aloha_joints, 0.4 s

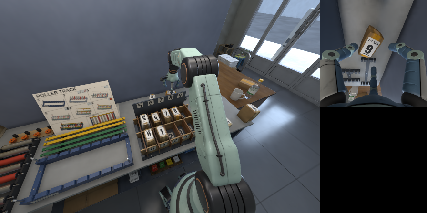R joints 23 42 62 2 64 9, 590 -256 1000, 7 -5 -100, 84 -53 9, 80, tips 0 -49 147, 41 24 146, -42 24 146. Torso joints 278. Base. Head -30 47. Camera 41 170 1528, 58 -34 -74, -51 -86 0
[0.401, 0.734, 1.084, 0.038, 1.111, 0.151, 0.57, 0.000, -0.049, 0.147, 0.041, 0.024, 0.146, -0.042, 0.024, 0.146, 0.278, 0.000, 0.000, 0.000, -0.531, 0.828]

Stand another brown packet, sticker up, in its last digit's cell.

[0.401, 0.741, 1.088, 0.036, 1.099, 0.155, 0.57, 0.000, -0.049, 0.146, 0.042, 0.024, 0.146, -0.042, 0.024, 0.146, 0.279, 0.000, 0.000, 0.000, -0.531, 0.826]
